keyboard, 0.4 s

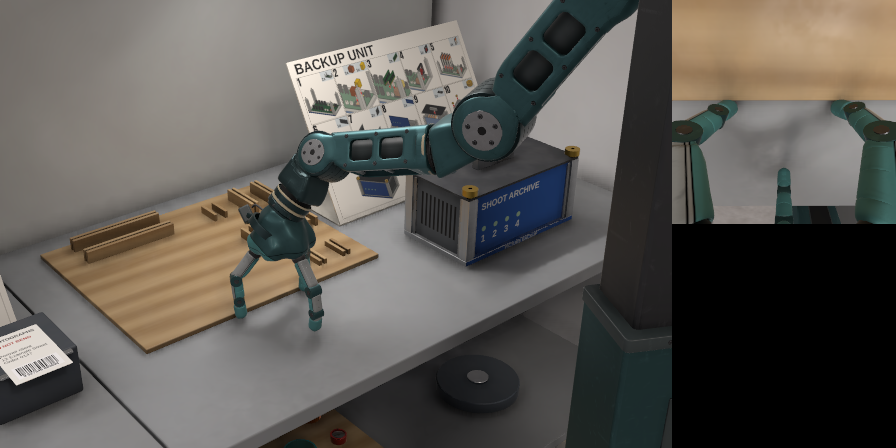R -79 797 1268, 4 100 -4, 99 -3 16, 120, tips 0 -68 153, 59 34 152, -59 34 153. Base. Camera 816, 0 46 89, 100 1 0

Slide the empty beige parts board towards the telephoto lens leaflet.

> d4 r3 s5 z2
